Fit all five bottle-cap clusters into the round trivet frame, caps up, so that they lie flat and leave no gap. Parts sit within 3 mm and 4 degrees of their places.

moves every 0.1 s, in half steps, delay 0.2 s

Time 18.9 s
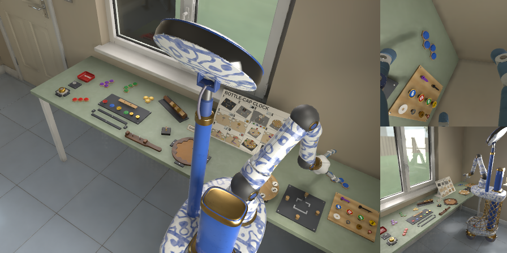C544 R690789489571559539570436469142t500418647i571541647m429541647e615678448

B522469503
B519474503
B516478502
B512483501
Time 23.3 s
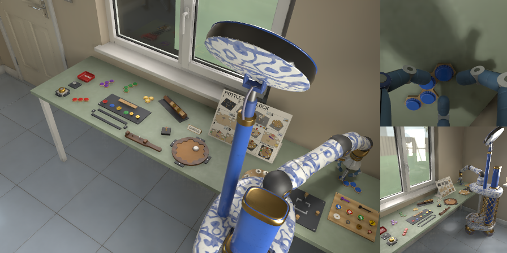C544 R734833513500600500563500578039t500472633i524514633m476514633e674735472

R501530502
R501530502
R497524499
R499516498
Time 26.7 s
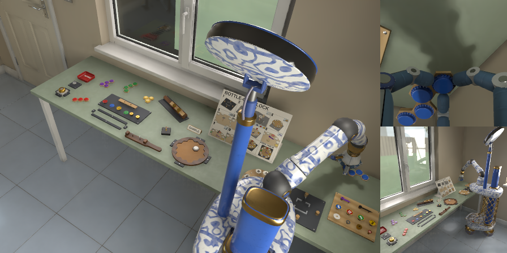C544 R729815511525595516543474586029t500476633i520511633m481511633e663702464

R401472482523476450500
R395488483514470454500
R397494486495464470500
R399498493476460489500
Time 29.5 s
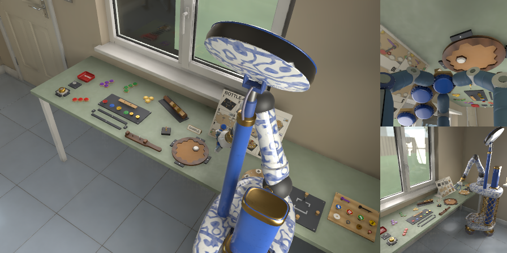C544 R556803533478584550403482487029t500476633i520511633m481511633e576678466

R425560523458474470500e523584613
R441568516459470472500e497602601
R455572507466470476500e484602581
R473568505475476483500
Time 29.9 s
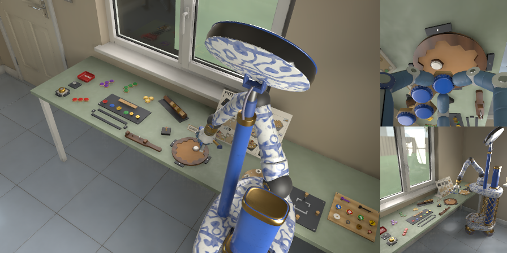C544 R535813538487596524405495469029t500476633i520511633m481511633e579690485

R488560503485486491500
R494552501492494495500
R497532499
R499514498
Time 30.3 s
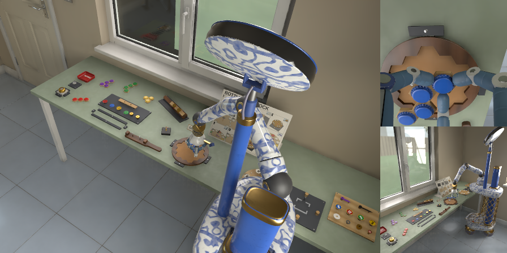C544 R528830539499600501412500453029t500476633i520511633m481510633e574713500

R500504500
hold
hold
hold
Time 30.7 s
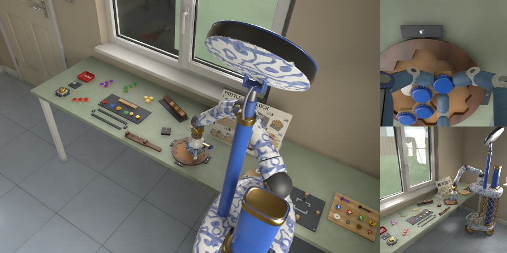C544 R528833539500600501412500452029t500476633i520511633m481510633e573714500

hold
R506502494
R508504490498498501500
R506506491
R504510495
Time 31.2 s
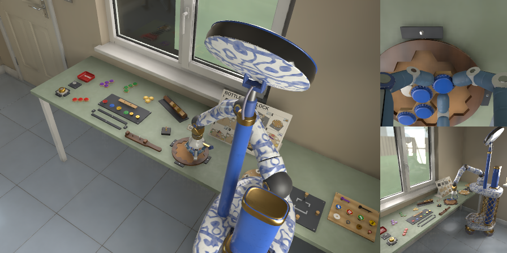C544 R529834538499600501412500452029t500476633i520511633m481510633e574714500

R502514499
R500516500
R500512500
R500506500
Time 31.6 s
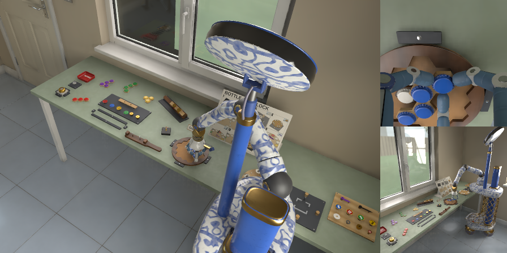C544 R529836538499600500413499451029t500476633i520511633m481510633e574715501

R500504500
R500504500
R500504500
R499502498
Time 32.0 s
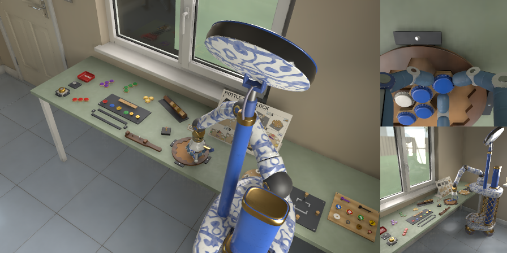C544 R529838538499600500413499451029t500476633i520511633m481510633e573717501

R501500497
R503500498
R503500501
R501500502
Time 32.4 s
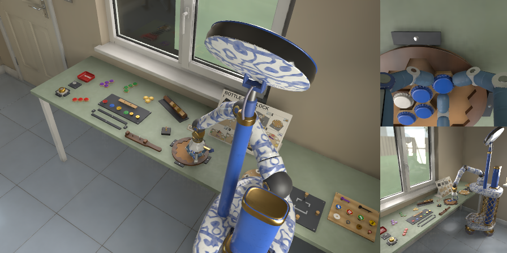C544 R529838537499600501413499451029t500476633i520511633m481510633e573717501

hold
R500502500
hold
R500502500
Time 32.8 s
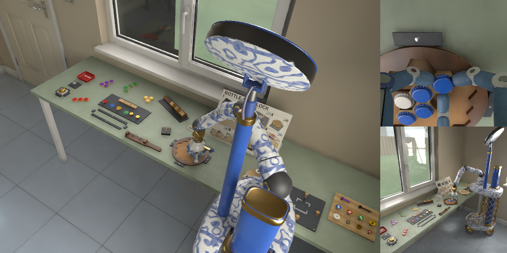C544 R530839538499600500413499452029t500476633i520511633m481510633e573717501

hold
Rt500508495i490494493m510494494
R502500499t500503499i496498498m504498498
Rt500499500i501500500m499500500
Rt500498500i501501500m499501500
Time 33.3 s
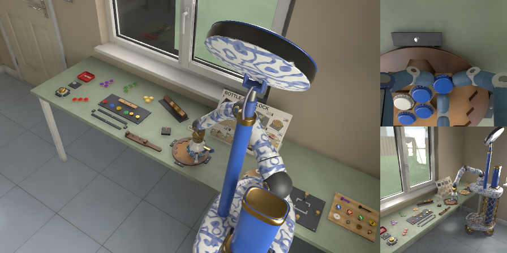C544 R530839538499600500413499451029t500476633i520511633m481510633e573717501

Rt500497500i502501500m498501500
Rt500496500i504503500m495503500
Ri504502500
Ri503502500
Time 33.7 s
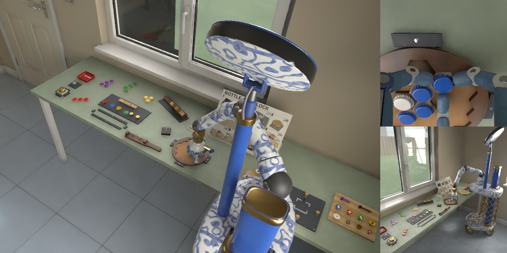C544 R530839537499600500413499451032t500475633i520512633m480511633e573717501

hold
hold
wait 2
R500472500507502503500
R502444499513502506500
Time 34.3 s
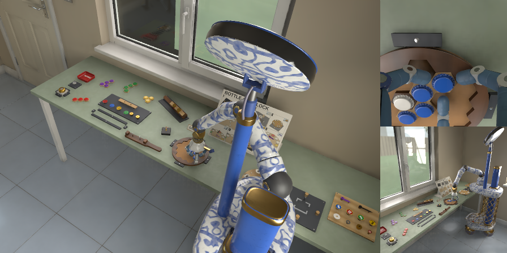C544 R530839537499600500413499451040t500472633i524514633m475514633e573717501

R503426498526506515500
R506420499540508522500
R508422497548506527500
R508428495546504528500
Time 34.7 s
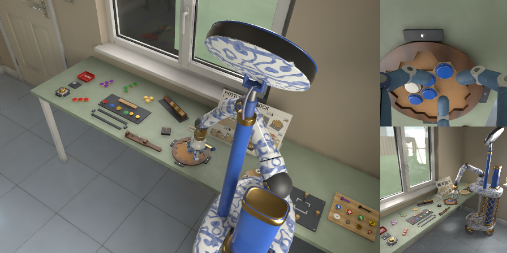C544 R530827538491598516411499454040t500472633i524514633m475514633e574699491

R509430499547504530500e402456370
R510426505548506531500
R517428515545510531500
R524442520539512528500
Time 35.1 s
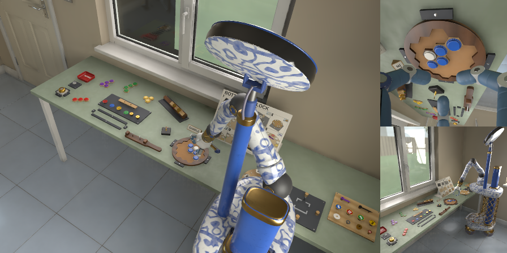C544 R531813538474586544410495456040t500472633i524514633m475514633e561689471

R532466525529512524500
R535490525519510519500
R523502518509506511500
hold
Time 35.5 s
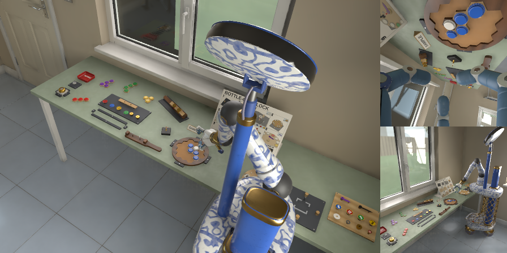C544 R535799542462563568409487461040t500472633i524514633m475514633e553688461

hold
hold
hold
hold
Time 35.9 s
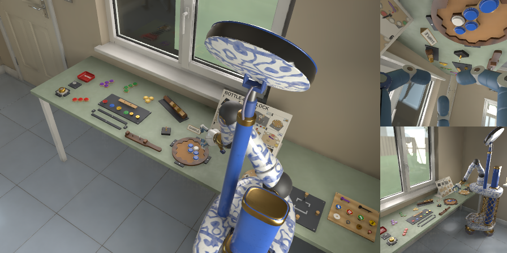C544 R538799544461558571409484462040t500472633i524514633m475514633e553690464

B500502500
R503500501 B500504500
B500506500
R500500500 B500508500
B500510500
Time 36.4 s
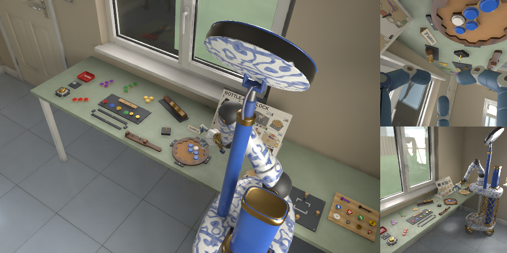C544 R538799544461558571409484462040t500472633i524514633m475514633e552690465

B500512500
B500515500
B500517500
B500518500
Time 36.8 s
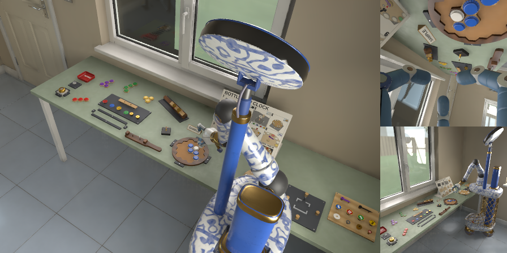C544 R533799547461558571409484462040t500472633i524514633m475514633e547690468

B500520499
B500522499
B500524500
B500526500
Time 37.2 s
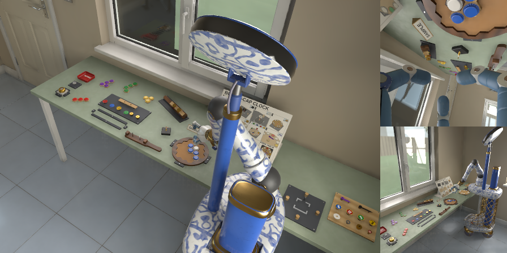C544 R527799551461558571409484462040t500472633i524514633m475514633e541690471

B500528500
B500530500
B500531500
B500533499
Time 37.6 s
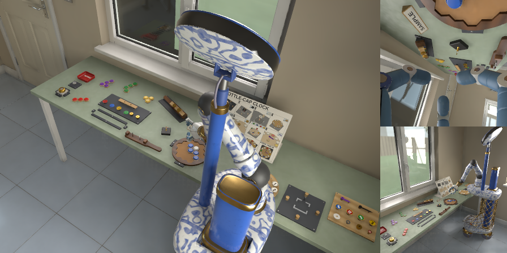C544 R518800557461558571409484463040t500472633i524514633m475514633e532690477

B499535499
B499536499
B500537500
B500538500
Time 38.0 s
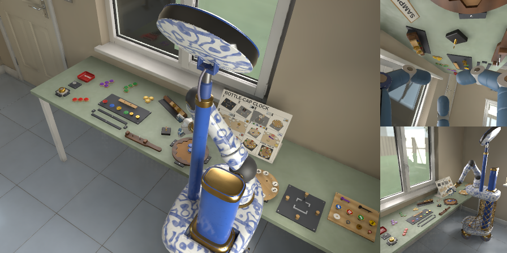C544 R504800565461558571409484463040t500472633i524514633m475514633e516690486

B500540500
B500541499
B500543499
B500543499
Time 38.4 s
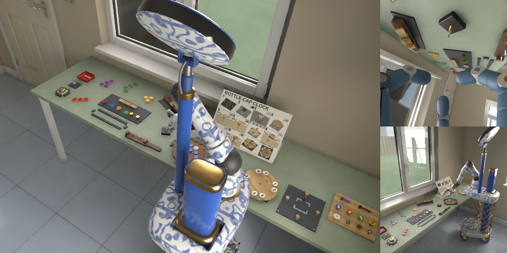C544 R491800573461558571409484463040t500472633i524514633m475514633e505690493

B500544500
B500545500
B500546500
B500547499
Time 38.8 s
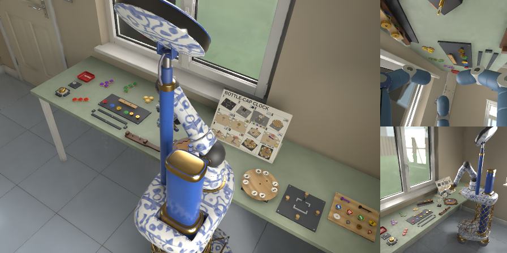C544 R473799584461558571408484463040t500472633i524514633m475514633e484690505

B500548499
B500548499
B500548500
B499549500
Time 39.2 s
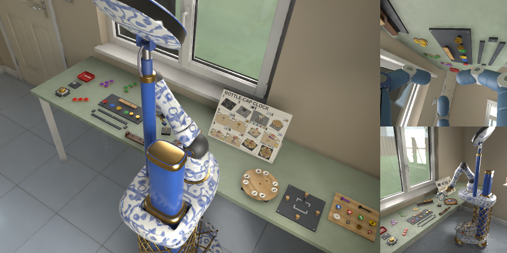C544 R458799593461558571408484463040t500472633i524514633m475514633e471690513

B499549499
B500549499
B500549500
B500549500
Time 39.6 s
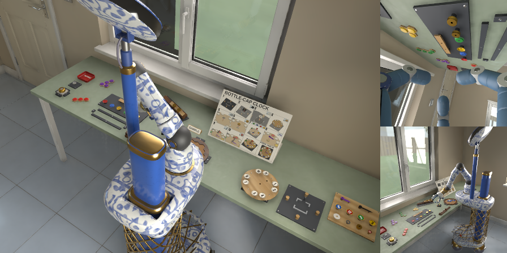C544 R439800604461558571408484463040t500472633i524514633m475514633e453690524

B500549499
B500549499
B500549499
B500548500
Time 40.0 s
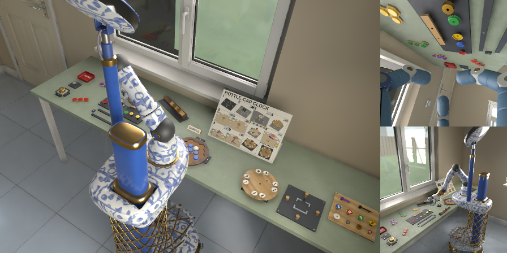C544 R421800616462558571408484463040t500472633i524514633m475514633e435690536

B500547500
B500547499
B500547499
B500546500
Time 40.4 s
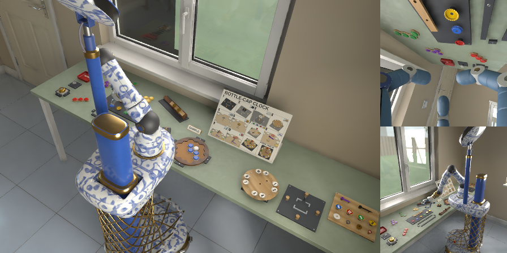C544 R403800627462558572408484464040t500472633i524514633m475514633e416690547

B499545500
B499544499
B500543499
B500542500
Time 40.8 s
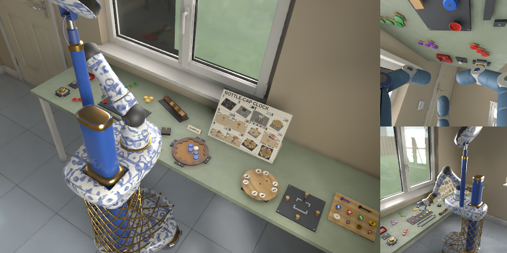C544 R386800637462558572408484464040t500472633i524514633m475514633e399690557

B500540500
B500539499
B500538499
B500537500
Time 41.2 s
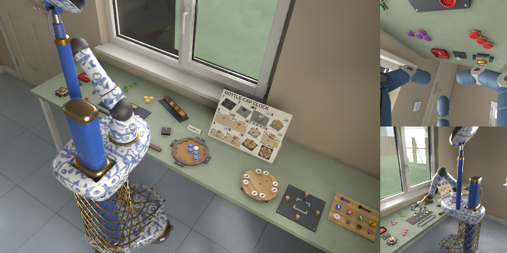C544 R370800647462558572408484464040t500472633i524514633m475514633e383690567

B500536500
B500534500
B500532499
B500531499
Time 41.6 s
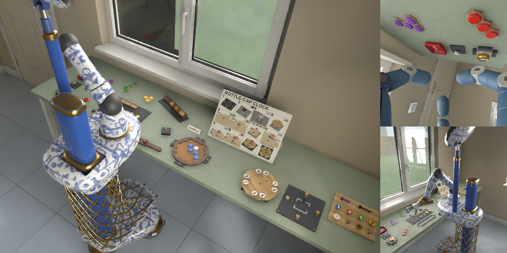C544 R355800657462558572408484464040t500472633i524514633m475514633e367690578

B500529500
B500527500
B500525500
B500524500
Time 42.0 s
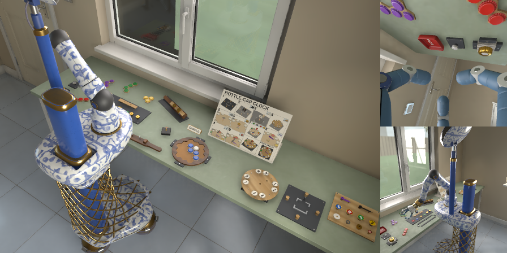C544 R345800663462558572408484464040t500472633i524514633m475514633e358690583

B500522500
B500520499
B500518499
B500516500
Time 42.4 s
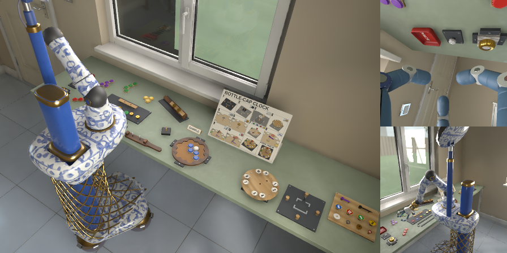C544 R336800669462558572408484464040t500472633i524514633m475514633e349690589

B500513500
B500511500
B500510500
B500508500
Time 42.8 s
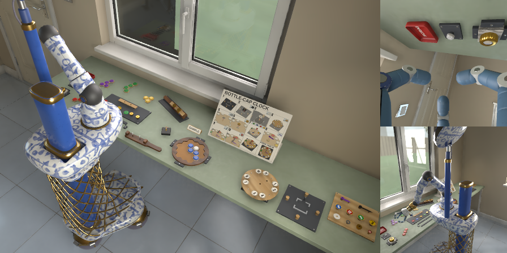C544 R330800673462558572408484464040t500472633i524514633m475514633e342690593

B500505500
B500503500
hold
hold
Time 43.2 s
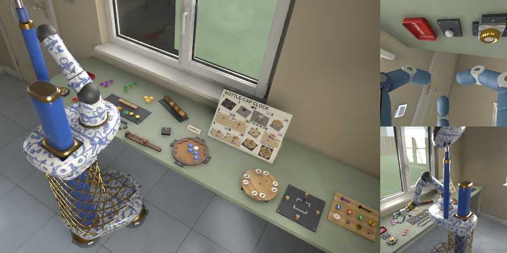C544 R328800674462558572408484464040t500472633i524514633m475514633e340690594

hold
R505500497497500499500
R520502482487504499500
R539508468473508496500
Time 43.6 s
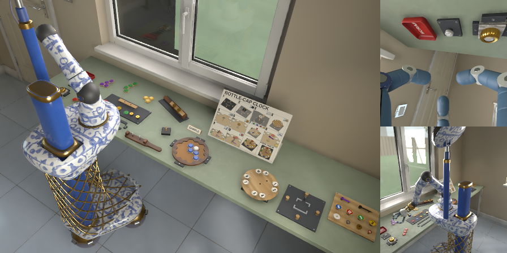C544 R327800674462558572408484464040t500472633i524514633m475514633e340690594

R549518458458510491500
R549528458451512487500
R540534469454510485500
R526538481459506484500
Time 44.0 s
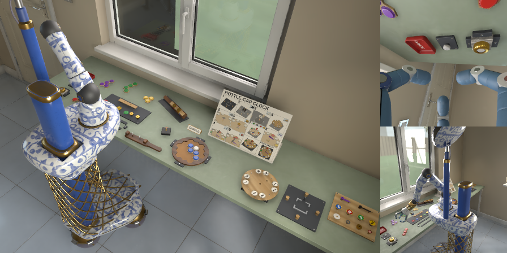C544 R336803667469575558405481474040t500472633i524514633m475514633e352682595

R519542485462504482500
R516542492465502482500
R511540495467502483500
R508540497469502485500
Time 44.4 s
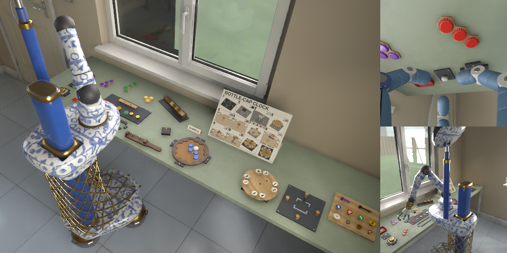C544 R342813662483592534402488484040t500472633i524514633m475514633e371683608

R506552494465504487500
R504564495464506485500
R504562495472504487500
R502552496483502492500
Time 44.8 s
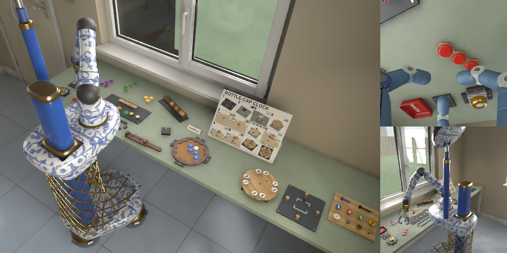C544 R344821661493599514401495488040t500472633i524514633m475514633e383693621

R501534497
R500516500
hold
hold
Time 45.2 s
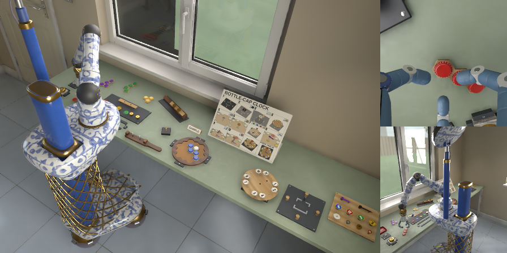C544 R345833660500600500400500491040t500472633i524514633m475514633e383705630

R502500499
R502514496
R504528495
R504532495
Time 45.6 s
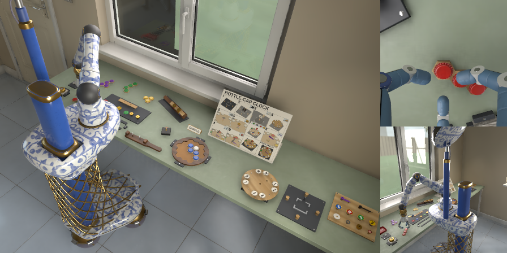C544 R345834660500600500400500491040t500472633i524514633m475514633e383705630

R502528496
R500520500
R500514500
hold
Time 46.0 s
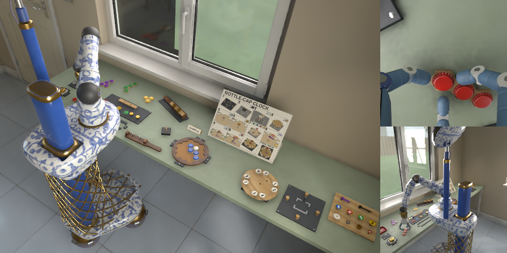C544 R346841659500600500400500491040t500472633i524514633m475514633e381710632

hold
hold
R500500500t500507500i495497500m505498500
hold
Rm505498500
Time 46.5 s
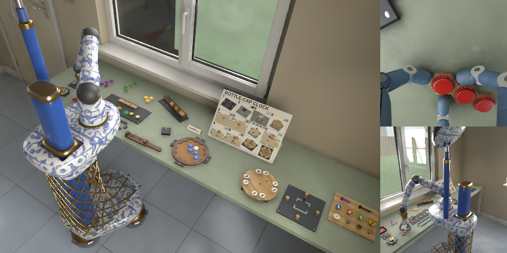C544 R346842659500600500400500491040t500472633i524514633m475514633e380710632

Rt500503500i495497500m505497500
Rt500500499i496498498m504498498
Rt500501497i495497496m505497496
hold
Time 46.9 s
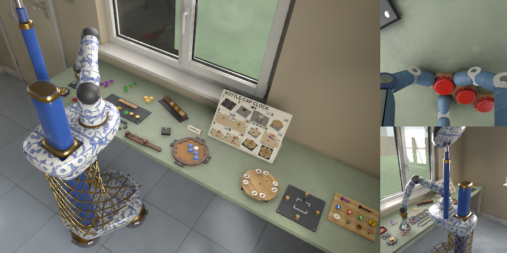C544 R346842659500600500400500491031t500477633i521512633m479512634e380710632

Rt500502498i496498497m504498497
R500496500t500503499i495498498
R500490500t500504499m505498498
R500478500t500504498i494497497m506497497
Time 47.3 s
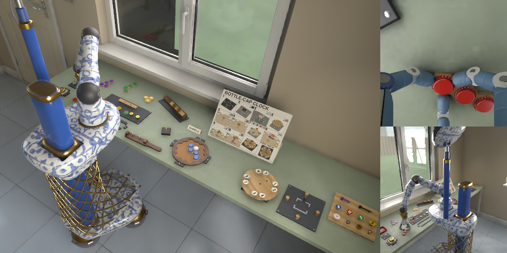C544 R346842659500600500400500491030t500476632i520511632m480511632e380710632

R500462500t500505497i493496496m507496496
R502464499
Rt500506497i492495495m508495495
Ri491494495m509495495
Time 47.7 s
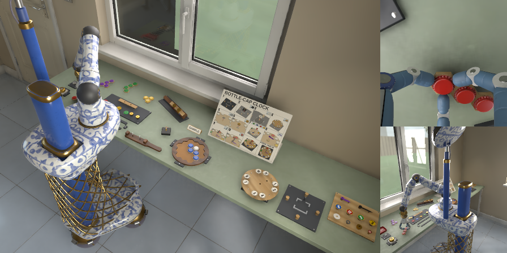C544 R345837659500600500400500491030t500477632i520511632m480511632e382707630

Rt500507496i490494494m510494494
R500498500
Rt500508496i489493493m511493493
hold
R500498500t500509495i488492492m512492492
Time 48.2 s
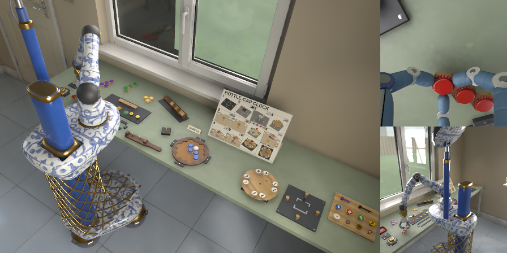C544 R346835659500600500400500491030t500477632i520511632m480511632e382705630

hold
hold
hold
R503470501503504501500
R508438502509510503500
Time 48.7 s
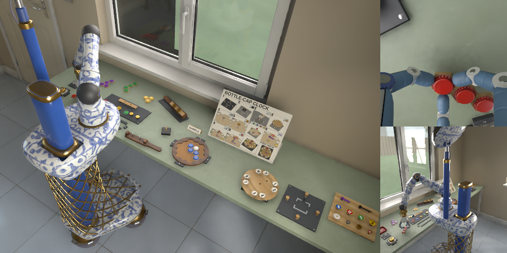C544 R346834659500600500400500491030t500477632i520511632m480511632e382705630

R523416502517524508500
R538404504526536514500
R561404506533540517500
R582414504536540515500
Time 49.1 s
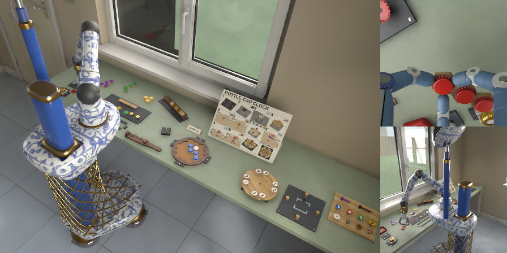C544 R348823659497600507400497500030t500477632i520511632m480511632e385694622

R599440502534538511500
R608462496528536510500
R615478494520536506500e467480460
R623490491511540502500e497492485
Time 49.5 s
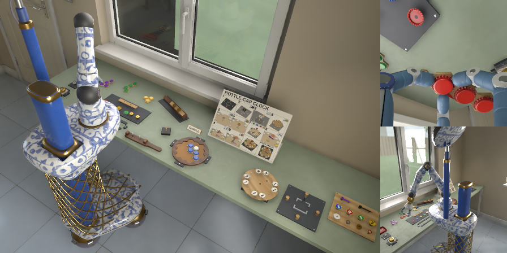C544 R368804661492593537406480529030t500477632i520511632m480511632e381674597

R626500484500542500500e528496496
R622502478493540500500
R622500471491540501500
R621498466491540501500
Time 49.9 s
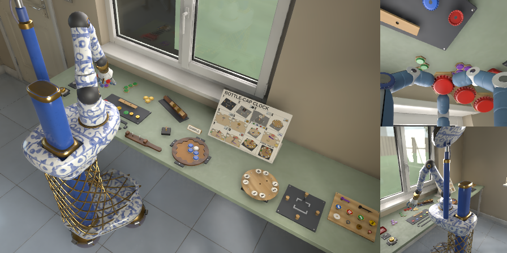C544 R394802658501590543420475554030t500477632i520511632m480511632e387673595

R620498460494542502500
R616498455494542502500
R612500448497542502500
R611500444498542501500
